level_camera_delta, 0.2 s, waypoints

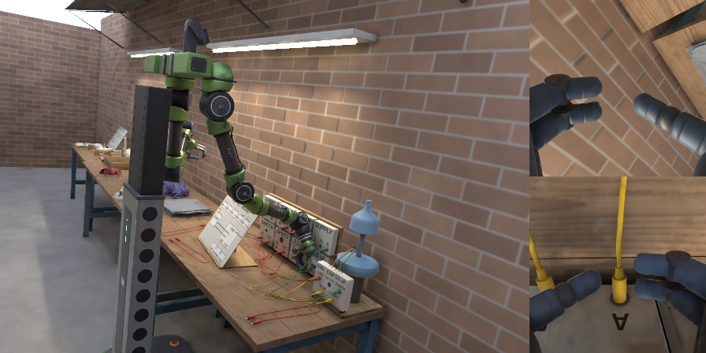R 296 752 1755, 9 99 6, -60 1 80, 25, tips 0 -22 130, 12 21 131, -12 20 131. L -333 388 2375, 64 66 39, -77 55 33, 24, tips 0 21 130, 12 -20 131, -12 -20 131. Base. Camera 808, 2 19 98, 99 -13 0

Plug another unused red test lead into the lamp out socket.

R498499499500500500499t500500500i500500500m500500500 L500500500500500500501t500500500i500500500m500500500
